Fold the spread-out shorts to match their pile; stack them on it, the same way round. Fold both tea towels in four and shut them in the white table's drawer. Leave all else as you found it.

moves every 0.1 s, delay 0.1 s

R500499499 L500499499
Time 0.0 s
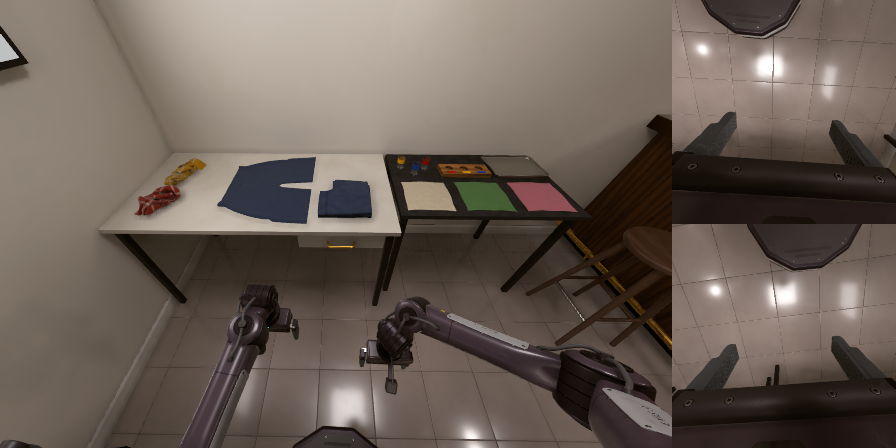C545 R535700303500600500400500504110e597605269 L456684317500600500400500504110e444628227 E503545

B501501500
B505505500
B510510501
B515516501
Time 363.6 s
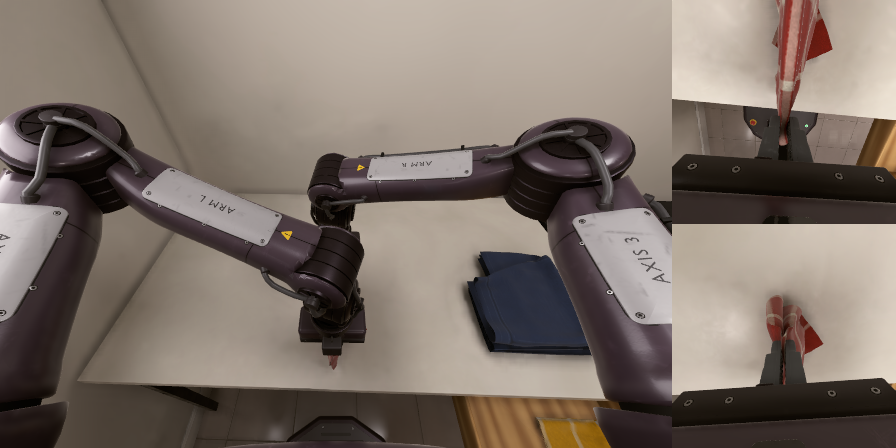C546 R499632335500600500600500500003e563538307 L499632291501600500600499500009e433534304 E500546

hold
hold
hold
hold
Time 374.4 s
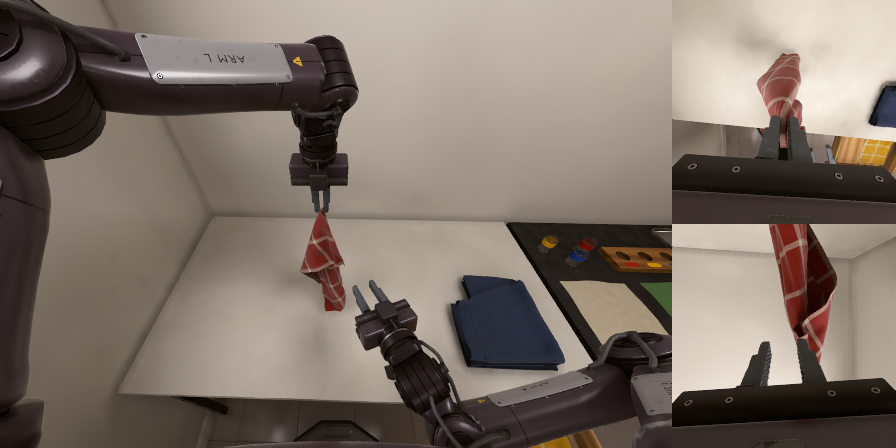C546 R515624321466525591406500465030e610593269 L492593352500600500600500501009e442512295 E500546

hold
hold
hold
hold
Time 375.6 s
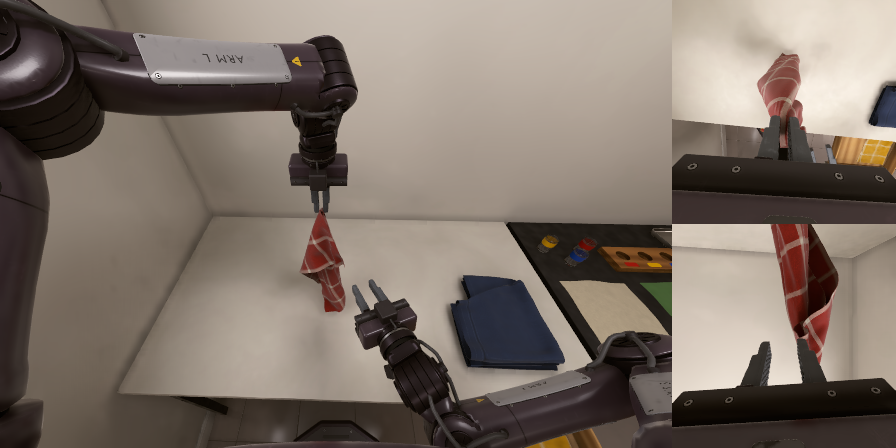C546 R515624321466524591406500465030e609593269 L492593352500600500600500501009e441512295 E500546

hold
hold
hold
hold
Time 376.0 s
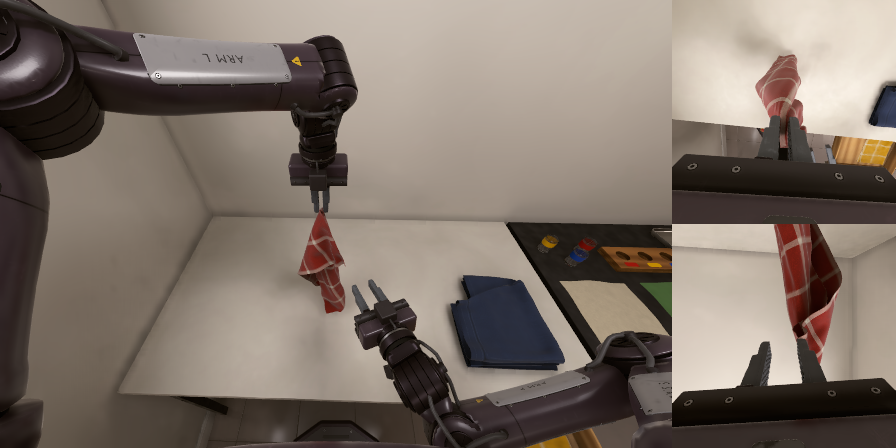C546 R515624321466524591406500465030e609593270 L492593352500600500600500501009e441512295 E500546

hold
hold
hold
hold
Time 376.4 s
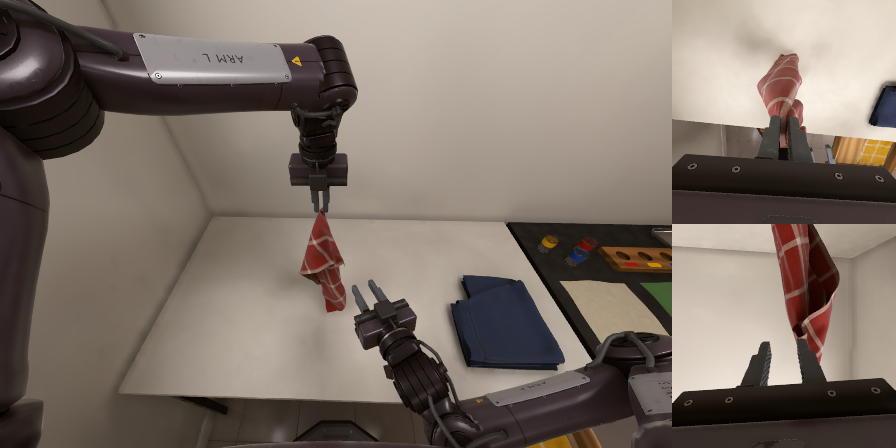C546 R515624321466524591406500465030e609593270 L492593352500600500600500501009e441512295 E500546

hold
hold
hold
hold
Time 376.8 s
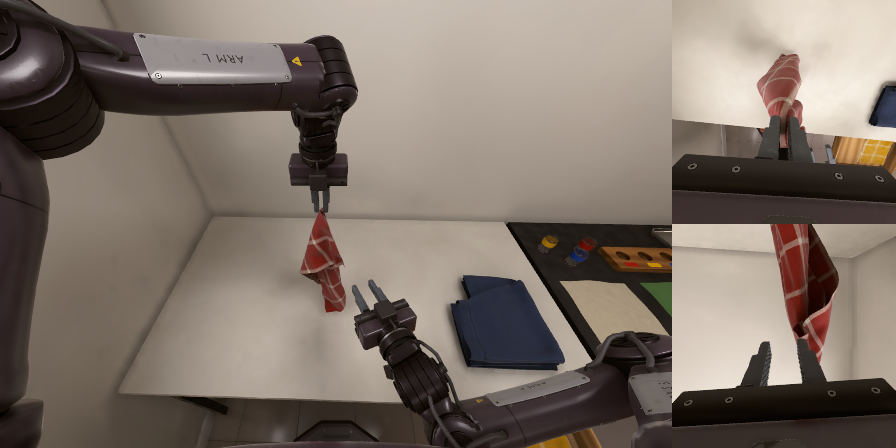C546 R515624321466524591406500465030e609593270 L492593352500600500600500501009e441512295 E500546

hold
hold
hold
hold
hold
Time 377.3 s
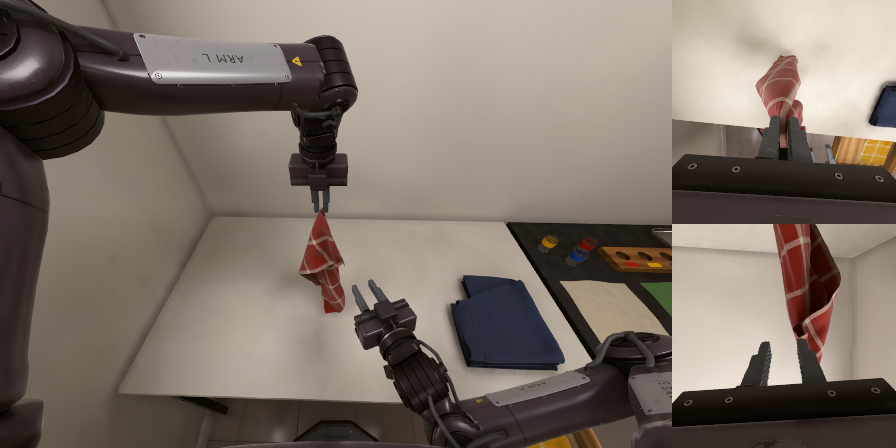C546 R515624321466524591406500465030e609593270 L492593352500600500600500501009e441512295 E500546

hold
hold
hold
hold
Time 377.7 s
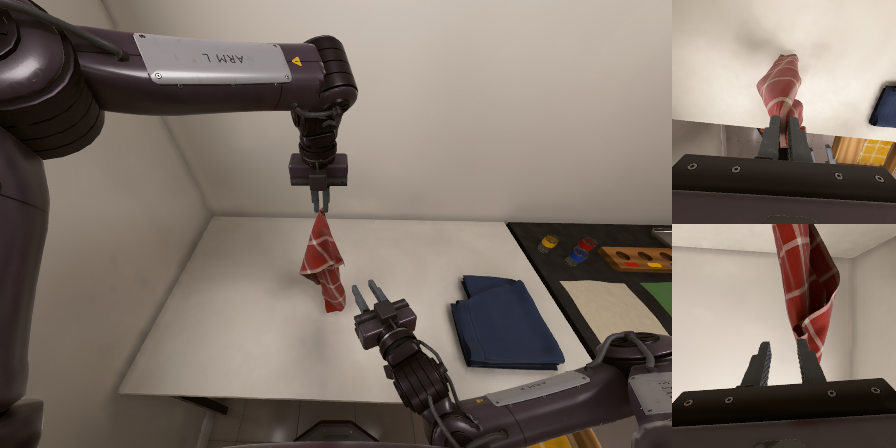C546 R515624321466524591406500465030e609593270 L492593352500600500600500501009e441512295 E500546

hold
hold
R497498501500499500496e503499497
R494496504500497500500e505496496
R491493506500496500500e507494497
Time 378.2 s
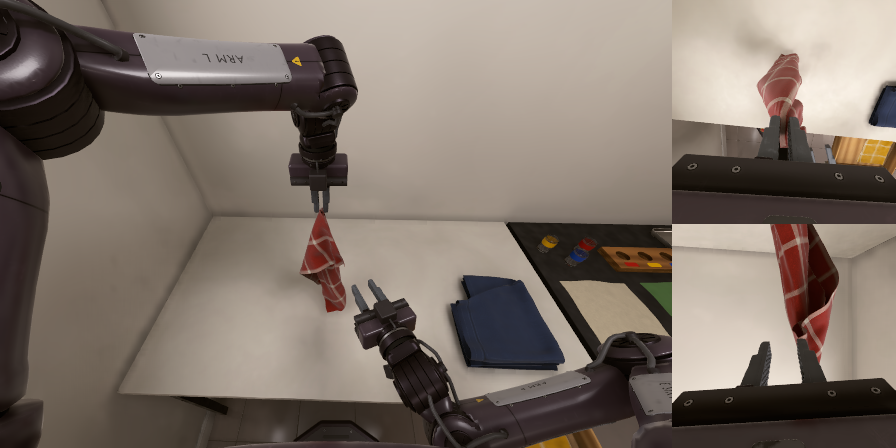C546 R515624322465524591407500464030e609593269 L492593352500600500600500501009e441512295 E500546

R488492508500495500500
R487492509499494499500
R487492509499493499500
R489493507500495500500
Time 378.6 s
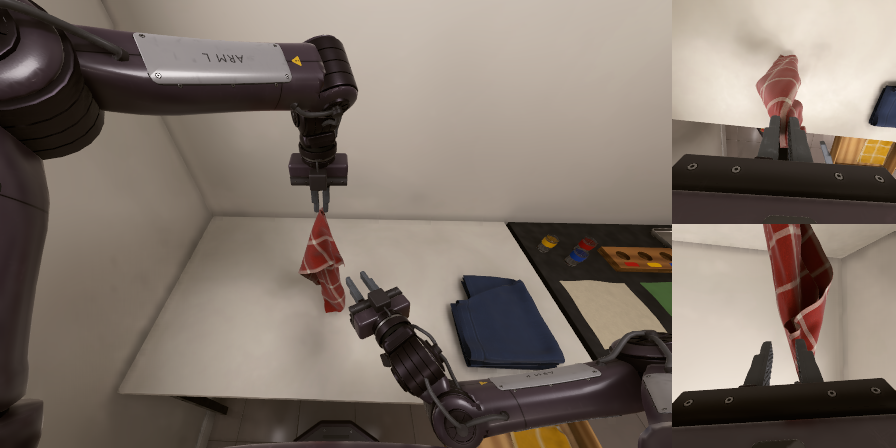C546 R510621326459525588409500458026e612590269 L492593352500600500600500501009e441511296 E500546

R493495504500497500500
R496497501
R498498499500499500500
hold
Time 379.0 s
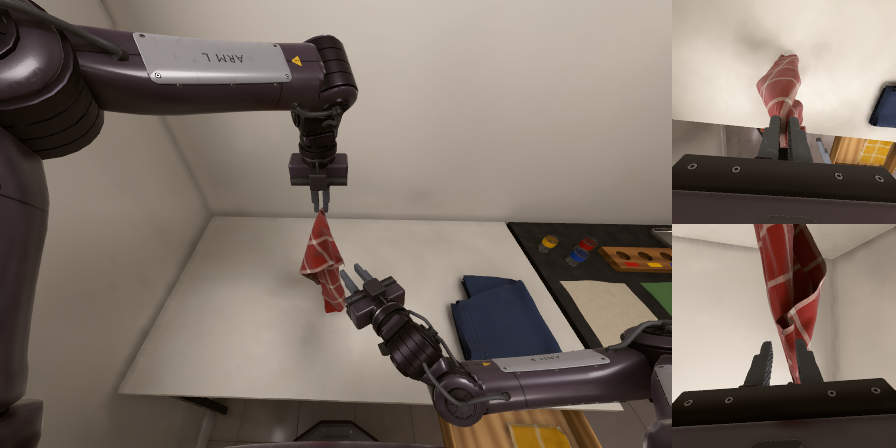C546 R507619328455526585412500453026e613587271 L492593352500600500600500501009e441511295 E500546

hold
hold
R498500501
R496501503
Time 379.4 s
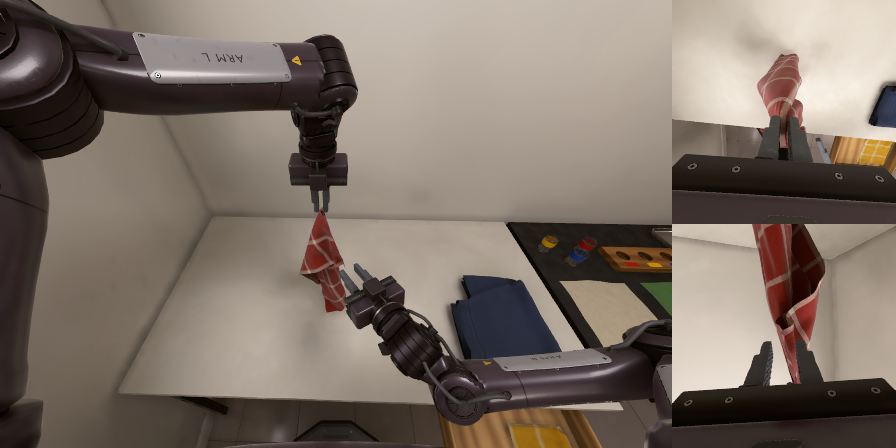C546 R507619328454526585412500453026e613586271 L492593352500600500600500501009e441511295 E500546

R494502504
R494502506
R494502507
R494503507
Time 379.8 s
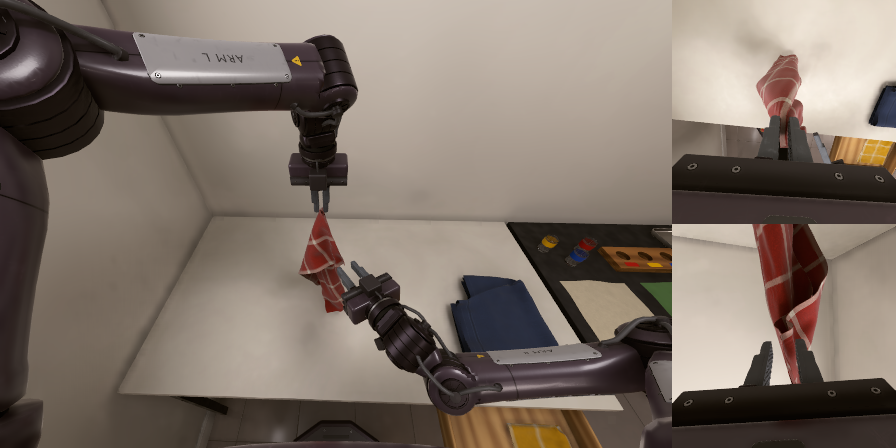C546 R506620331454526585412500453026e612587272 L492593352500600500600500501009e441511295 E500546

R494503506
R495503506
R495502505
R496501503
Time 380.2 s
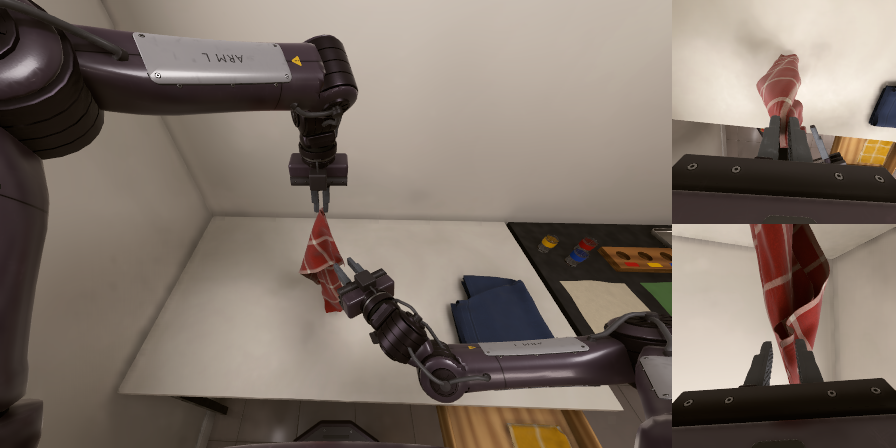C546 R503621335454526585412500453026e610588274 L492593352500600500600500501009e441511295 E500546

hold
R499500499
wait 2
R499499498500500500495
hold
R498500499
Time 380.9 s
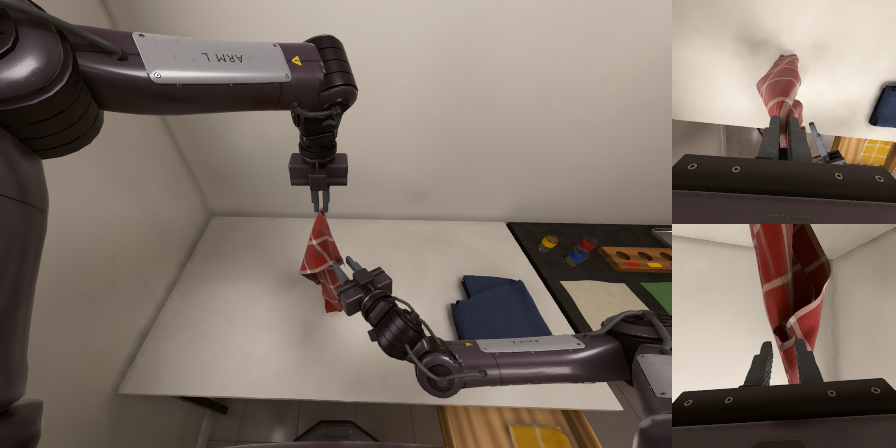C546 R503622336454526585412500453026e609588275 L492593352500600500600500501009e441511295 E500546

hold
R499499498500500500495
R499499498
R499500498500500500495
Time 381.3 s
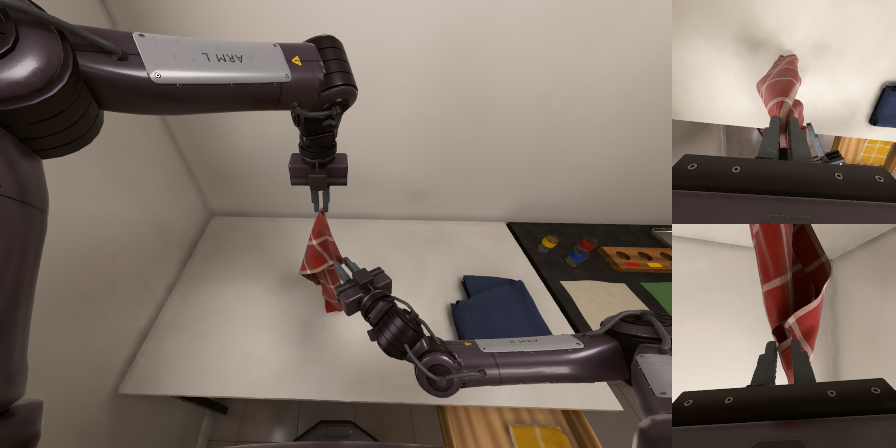C546 R503622336454526585412500453016e609588275 L492593352500600500600500501009e441511295 E500546

hold
R499499499500500500497
R499499499
R499499499500500499497
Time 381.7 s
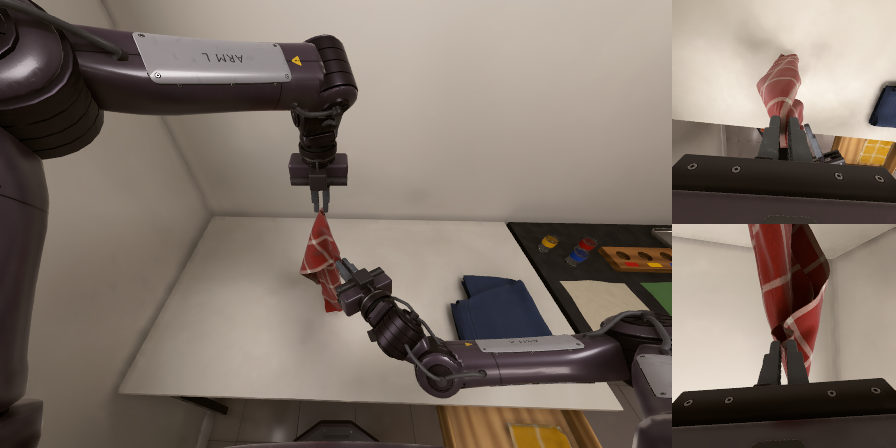C546 R503622336454526585412499453007e609588275 L492593352500600500600500501009e441511295 E500546

hold
R499499498
hold
hold
